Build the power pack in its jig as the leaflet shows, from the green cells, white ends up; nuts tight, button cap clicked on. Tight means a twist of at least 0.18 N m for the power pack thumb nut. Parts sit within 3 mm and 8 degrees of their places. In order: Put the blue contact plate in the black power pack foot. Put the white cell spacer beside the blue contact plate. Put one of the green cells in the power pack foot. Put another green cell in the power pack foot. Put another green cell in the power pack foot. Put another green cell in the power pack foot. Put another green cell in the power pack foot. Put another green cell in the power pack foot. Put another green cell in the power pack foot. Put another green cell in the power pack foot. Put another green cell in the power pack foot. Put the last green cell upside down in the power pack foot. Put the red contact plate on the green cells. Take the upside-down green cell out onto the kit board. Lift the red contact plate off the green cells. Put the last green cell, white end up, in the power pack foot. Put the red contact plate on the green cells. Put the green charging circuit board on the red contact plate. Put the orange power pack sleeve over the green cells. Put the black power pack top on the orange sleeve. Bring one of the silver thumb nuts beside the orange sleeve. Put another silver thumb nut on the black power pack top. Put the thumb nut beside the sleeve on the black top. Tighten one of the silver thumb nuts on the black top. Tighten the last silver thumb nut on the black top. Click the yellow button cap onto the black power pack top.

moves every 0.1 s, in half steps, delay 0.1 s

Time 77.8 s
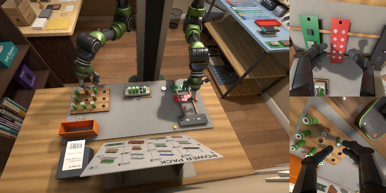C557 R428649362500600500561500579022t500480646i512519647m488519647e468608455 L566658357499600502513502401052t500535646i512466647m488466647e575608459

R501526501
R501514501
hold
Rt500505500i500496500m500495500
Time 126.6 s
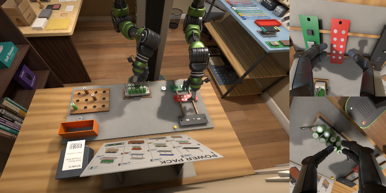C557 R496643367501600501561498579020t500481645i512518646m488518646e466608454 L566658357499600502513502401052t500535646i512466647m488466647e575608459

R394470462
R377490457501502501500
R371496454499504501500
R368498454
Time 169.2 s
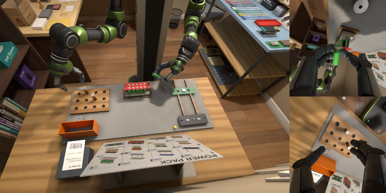C557 R413632350500600500569500573063t500459646i512540647m488539647e459607436 L522643378425566491523513404013t500514645i512484646m488484646e581607483

L516494541497528443500
L523494540496530439500
L530494538494532435500
L537496534491534432500
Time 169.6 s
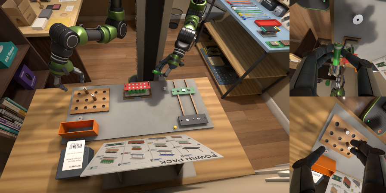C557 R413632350500600500569500573063t500459646i512540647m488539647e459607436 L525643384449586500510506401013t500514645i512484646m488484646e582607482

L544496530488536429500
L547496524486538427500
L548496517483540427500
L548498508479540425500
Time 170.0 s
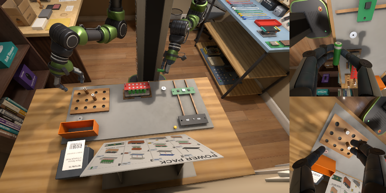C557 R413632350500600500569500573063t500459646i512540647m488539647e459607436 L532643389487599500491499400013t500514645i512484646m488484646e584607479

L547498501476540425500
L542500494473540425500
L535500487470540428500
L525502483466538432500
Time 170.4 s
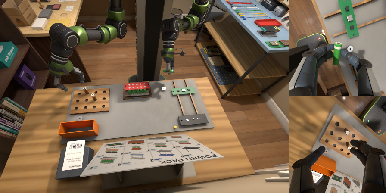C557 R413632350500600500569500573063t500459646i512540647m488539647e459607436 L541643388528595485467495406013t500514645i512484646m488484646e586607477

L514502480463536438500
L503504480460536441500
L490504482459536442500
L479506485457538441500
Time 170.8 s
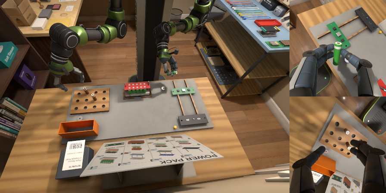C557 R413632350500600500569500573063t500459646i512540647m488539647e459607436 L544643384554574459446493416013t500514645i512484646m488484646e589607477

L466506489457538441500
L459508493457538444500
L452510500459536451500
L451512507460534458500
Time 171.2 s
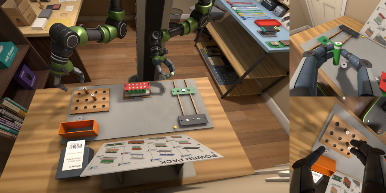C557 R413632350500600500569500573063t500459646i512540647m488539647e459607436 L538643381562541433428496431013t500514645i512484646m488484646e591607474

L448512513462530465500
L449512517465528470500
L452510520467524476500
L458514520472520480500
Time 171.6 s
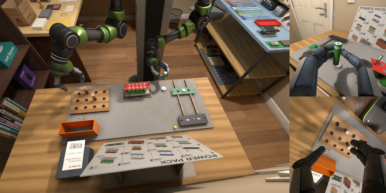C557 R413632350500600500569500573063t500459646i512540647m488539647e459607436 L530645383554513417416499445013t500514645i512484646m488484646e589608471

L472530514
L486552509490506493500
L497568503t500490496m500511495
L500570503
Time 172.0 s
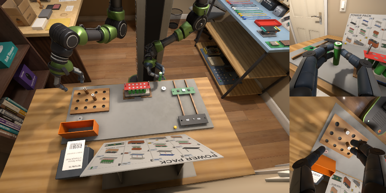C557 R413632350500600500569500573063t500459646i512540647m488539647e459607436 L525650384549500413413500451013t500514645i512484646m488484646e584608469

L501552501
hold
L501512501t500489496m500510497
L501504501501500501500
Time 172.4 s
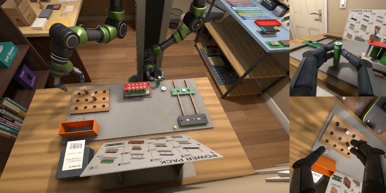C557 R413632350500600500569500573063t500459646i512540647m488539647e459607436 L525658384549499413413500451013t500515645i512485646m488485646e579608467

hold
hold
hold
L503502503503500503500
L504504501504500504500
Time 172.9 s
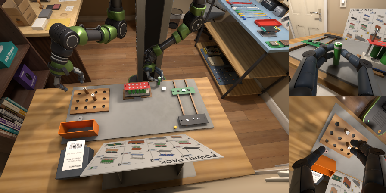C557 R413632350500600500569500573063t500459646i512540647m488539647e459607436 L525659384549500413413500451013t500515645i512485646m488484646e579608467

L504508501
L503508500
L501506501
L501504501
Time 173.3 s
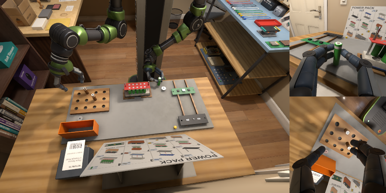C557 R413632350500600500569500573063t500459646i512540647m488539647e459607436 L525660384549503413413499451013t500515645i512485646m488484646e579608467

hold
L501502501
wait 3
Lt500492497i500507497m500508497
Lt500497499i500503499m500503499
Lt500501500i500499500m500499500
L503500503t500502500i500498500m500498500
Lt500503500i500497500m500497500
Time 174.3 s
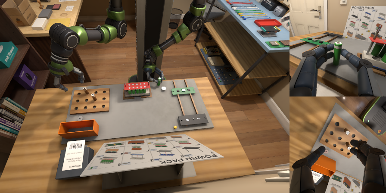C557 R413632350500600500569500573063t500459646i512540647m488539647e459607436 L525661384549503413413499451015t500516645i512484646m488483646e578608467

Lt500504500i500496500m500496500
L500498503t500509500i500493500m500493500
hold
hold
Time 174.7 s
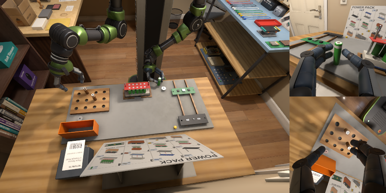C557 R413632350500600500569500573063t500459646i512540647m488539647e459607436 L525661384549503413413499451022t500519645i512480646m488480646e579608467

hold
L501496501
L501482501
L501462501
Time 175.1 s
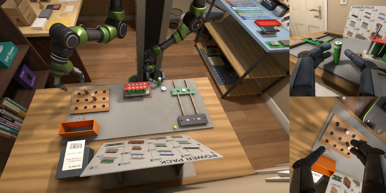C557 R413632350500600500569500573063t500459646i512540647m488539647e459607436 L525660384549503413413499451034t500526645i512475646m488475646e579608467

L503434500
L503412500
L504414501
L503424500500500503500t500505500i500495500m500495500
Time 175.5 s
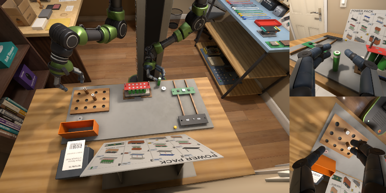C557 R413632350500600500569500573063t500459646i512540647m488539647e459607436 L525654384549503413413499451034t500526645i512475646m488475646e584608468

L503432494504492510500t500509500i500491500m500491500
L503434486509484520500
L503432477514476531500
L500434472520470540500
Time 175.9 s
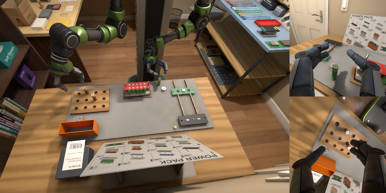C557 R413632350500600500569500573063t500459646i512540647m488539647e459607436 L526640383551508415415496448048t500533645i512469646m488468646e587608470

L496444470523464548500
L491456469526460554500
L483470472527458558500
L474480472530456561500
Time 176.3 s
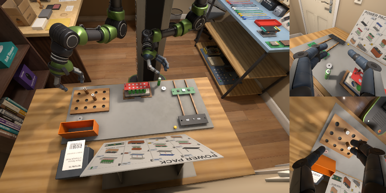C557 R413632350500600500569500573063t500459646i512540647m488539647e459607436 L525631378562531428428484432051t500535645i512467646m488466646e581608468

L465488473530454564500
L457492475531454565500
L448492476533456566500
L442492476533458566500
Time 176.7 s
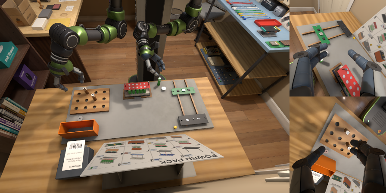C557 R413632350500600500569500573063t500459646i512540647m488539647e459607436 L520630374560564452456476414051t500535645i512467646m488466646e568608461

L433492476531460565500
L432494478530462564500
L429498478528466559500
L432502478527470555500
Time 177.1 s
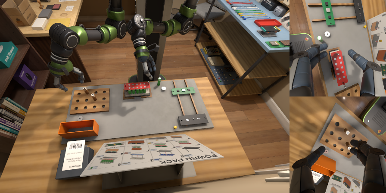C557 R413632350500600500569500573063t500459646i512540647m488539647e459607436 L509630370540589478486482403051t500535645i512466646m488466646e556605451

L436508479524474549500
L443512480523478545500
L450514485517482540500
L460514486514486534500
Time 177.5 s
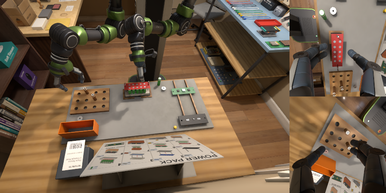C557 R413632350500600500569500573063t500459646i512540647m488539647e459607436 L499631367517598494504493400051t500535645i512466646m488466646e551602442

L476524493510490521500
L489532497
L497542503
L500542503
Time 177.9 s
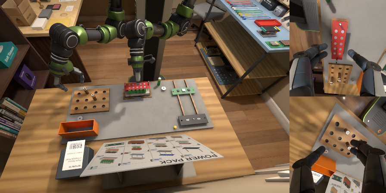C557 R413632350500600500569500573063t500459646i512540647m488539647e459607436 L492635365500600503512503401051t500535645i512466646m488466646e550601440

L501532504
L501518501
L503508503
hold
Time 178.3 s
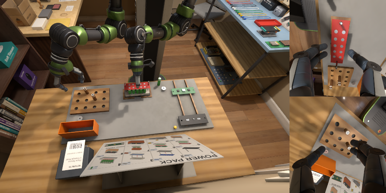C557 R413632350500600500569500573063t500459646i512540647m488539647e459607436 L492641365499600503512503401051t500535645i512466646m488466646e551601440

hold
L501500501
hold
hold
hold
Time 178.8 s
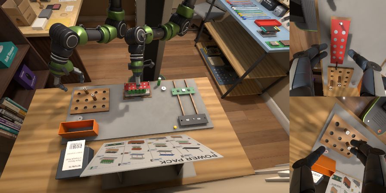C557 R413632350500600500569500573063t500459646i512540647m488539647e459607436 L492641365499600503512503401051t500535645i512466646m488466646e551601441

L501512501497500500500
L499526501
L500536503496500501500
L500538503
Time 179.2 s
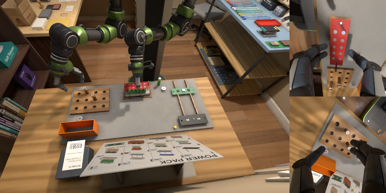C557 R413632350500600500569500573063t500459646i512540647m488539647e459607436 L492644365499600502512502401051t500535645i512466646m488466646e551602441

L500532503
L501522501
L501512501
L501506501
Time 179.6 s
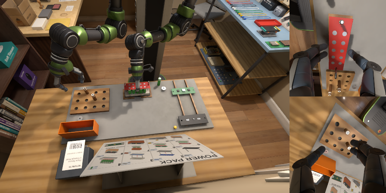C557 R413632350500600500569500573063t500459646i512540647m488539647e459607436 L492649365499600501512501401051t500535645i512466646m488466646e552602442

hold
hold
hold
Lt500495500i500505500m500505500
hold
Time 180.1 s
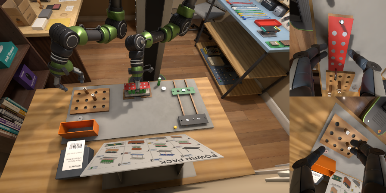C557 R413632350500600500569500573063t500459646i512540647m488539647e459607436 L491650365499600501512501401051t500535645i512467646m488466646e552602442

hold
Lt500499500i500501500m500501500
Lt500496499i500502499m500502499
Lt500495499i500503499m500503499
Lt500494499i500504499m500504499
Lm500504500
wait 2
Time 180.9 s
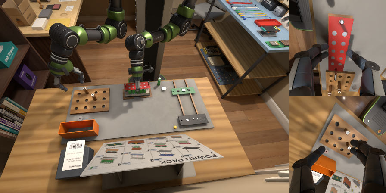C557 R413632350500600500569500573063t500459646i512540647m488539647e459607436 L491650365499600501512501401044t500531645i512470646m488470646e552602442

L501496501
L501492501
L501484501
L503476503
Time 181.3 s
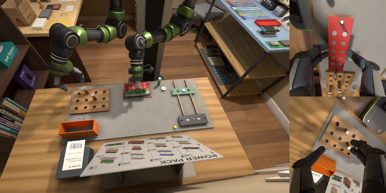C557 R413632350500600500569500573063t500459646i512540647m488539647e459607436 L491650365499600501512501401044t500531645i512470646m488470647e552602442

L503468503
L503464503
L501460501
R506498503 L501458501
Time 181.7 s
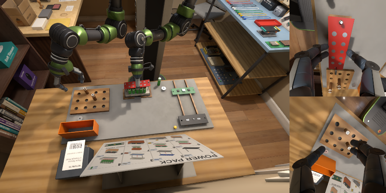C557 R413632350500600500569500573063t500459646i512540647m488539647e459607436 L492646365499600501512501401044t500531645i512470646m488470647e552602442

R521498507 L503460503
R542500514500498500500 L506464503i500506499m500503499
R575500524500496500500 L521470501
R603502532500494500500 L540476497t500496500m500502500
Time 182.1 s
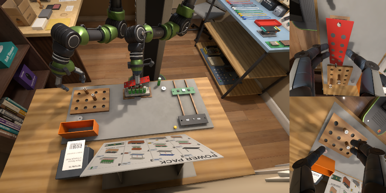C557 R415633351500600500569500573063t500459646i512540647m488539647e460607437 L491639365499600501512501401038t500528645i512471646m488473646e551601441

R625502536500492500500 L575486490500498500500t500502501i500499501m500499501
R633504539500490500500t500504500i500496500m500496500 L606496481500494500500
R619502536500492500500t500512500i500488500m500488500 L613500480
R579502525t500512500i500488500m500488500 L581502487
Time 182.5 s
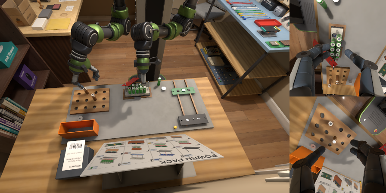C557 R433633356500600500565500576063t500459646i512539647m488539647e466608447 L501636363499600501513501401036t500527645i512473646m488473646e555603442

Rt500512500i500488500m500488500
Rt500512500i500488500m500488500
Rt500504499i500497499m500497499
R499500501500500500500t500502500i500499500m500498500
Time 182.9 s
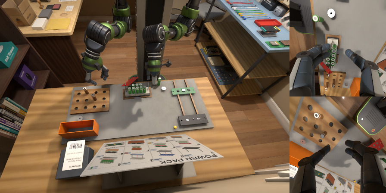C557 R443633359500600500564500577034t500474646i512525647m488525647e467608452 L511637361498600501515501401038t500528645i512473646m488473647e560604444

R501498501t500501500i500499500m500499500 Lt500502500i500498500m500498500
R516498507t500501500i500499500m500499500 L518498501500498500500t500509500i500491500m500491500
R538498513500498500500t500499500i500499500m500501500 L540498500500496500500
R569500521500496500500t500498500i500502500m500502500 L576498497500492500500
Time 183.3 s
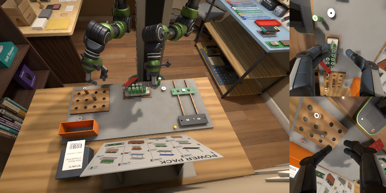C557 R443634359500600500564500577028t500477646i512523646m488522647e467608452 L511637361499600501515501401043t500531645i512471646m488471647e560605444

R601502529500494500500t500497500 L607496494500488500500
R623502538500492500500 L631496492499486499500
R634502541500490500500t500502500i500498500m500498500 L644496491499484499500
R636504542500490500500t500505500i500495500m500495500 L648496492499484499500
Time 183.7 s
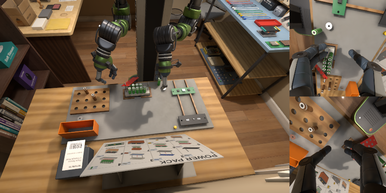C557 R454634362500600500562500578032t500475646i512524647m488524647e467608458 L523636360499600501519502402055t500537645i512465646m488465647e566606448

R637504541499490499500t500505500 L647496491499482499500
R637504541500490497500t500503499i500498499m500498499 L647496491499482499500
R637504541500492497500t500501500i500499500m500499500 L647498491500484497500
R637504541501492499500t500501500i500499500m500499500 L647496491500484497500
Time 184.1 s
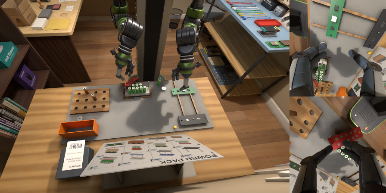C557 R479635369499600499557501582024t500479645i512520646m488520647e464608461 L550636359499600501530501405055t500537645i512464646m488465647e572607453

R639504542501492499500 L646496492500484497500
R640504541501490499500 L627496494499486499500
R639504542501490499500 L603496495499488499500
R633516539501490499500 L566498498
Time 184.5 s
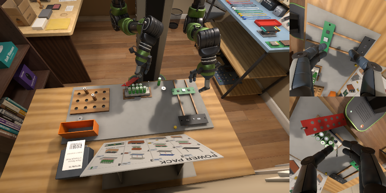C557 R499635375499600499554501584022t500480645i512519646m488519647e463608457 L571636357499600501537501407055t500537645i512464646m488465647e575608454

R623534538501492499500
R593550528 L513498501
R558558518501496496500
R525548508
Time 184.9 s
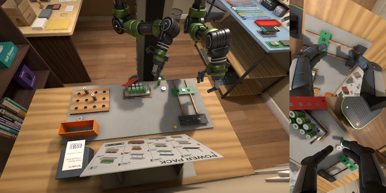C557 R522640382499600499549501587022t500480645i512519646m488519647e468608451 L582635357499600500541501409055t500537645i512464646m488465647e576608454

R508530503
hold
R499504501500500500500
R500502503
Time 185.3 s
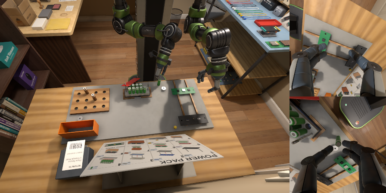C557 R525646383500600500548500588022t500480645i512519646m488519647e468608451 L583635357500600500541500409055t500537645i512464646m488465647e576608454

hold
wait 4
R497498500 L497498500
hold
hold
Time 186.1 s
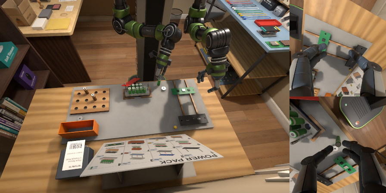C557 R525647383500600500548500588022t500480645i512519646m488519647e468608451 L583635357500600500541500409055t500537645i512464646m488465647e576608454

hold
R499514501
R500530500
R501540501
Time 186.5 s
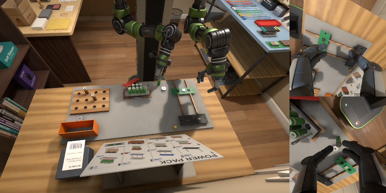C557 R525648383500600500548500588022t500480645i512519646m488519647e468608451 L582635356500600500541500409055t500537645i512464646m488465647e576608454

R501538501
R501526501
hold
hold
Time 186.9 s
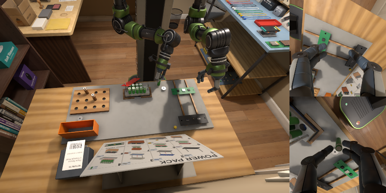C557 R525653382500600500548500588022t500480645i512519646m488519647e467608451 L582635356500600500541500409055t500537645i512464646m488465647e576608454

Rt500504500i500497500m500496500
Rt500505500i500496500m500495500
Rt500505500i500496500m500495500
Rt500505500i500496500m500495500
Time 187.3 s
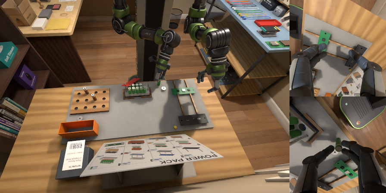C557 R525654382500600500548500588015t500484645i512517646m488516647e467608452 L582635356500600500541500409055t500537645i512464646m488465647e576608454

Rt500505500i500496500m500495500
Rt500499500i500496500m500500499
Rt500502499i500499500m500498499
R499500501t500505498i500499499m500495498
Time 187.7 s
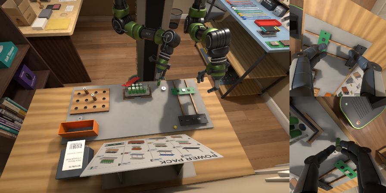C557 R525654382500600500548500588011t500485646i512513647m488514647e467608452 L582635356500600500541500409055t500537645i512464646m488465647e576608454

R499496501m500496499
R499480501m500496499
R499458501
R501424501t500503499m500495499
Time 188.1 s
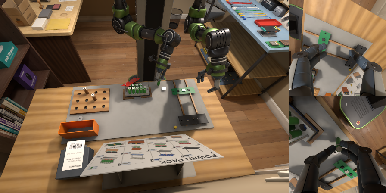C557 R525652382500600500548500588010t500487645i512513646m488514647e467608452 L582635356500600500541500409055t500537645i512464646m488465647e576608454

R496400501
R476392496494502500500
R450404487490502499500
R416434476482502499500t500504499i500498500m500494498
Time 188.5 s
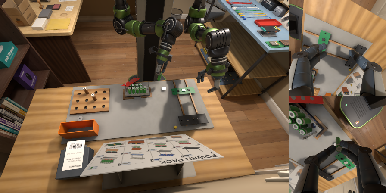C557 R524637382500600498548501587010t500487645i512513646m488514647e469608450 L582635356499600500541500409055t500537645i512464646m488465647e576608454

R394468471477502497500t500505498i500497499
R385500471475502497500
R394524473477502497500
R428550479483502500500m500494497
